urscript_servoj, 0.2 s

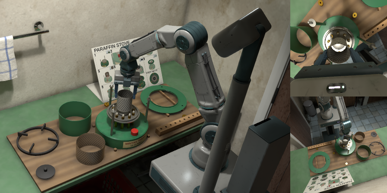R joints -30 23 -17 109 9 49 41, 509 128 236, 0 0 -100, -55 -84 0, 71. Torso joints 575. Base. Camera -630 977 1253, 62 -53 -58, -58 -81 12
servoj([-0.5182, 0.4028, -0.2978, 1.9043, 0.1557, 0.8556, 0.7232])
rq_move(90)
set_torso([0.575])
set_base([0.000, 0.000, 0.0000])

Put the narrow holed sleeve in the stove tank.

servoj([-0.5157, 0.4258, -0.2937, 1.9191, 0.1666, 0.8172, 0.7153])
rq_move(104)
set_base([0.000, 0.000, 0.0003])
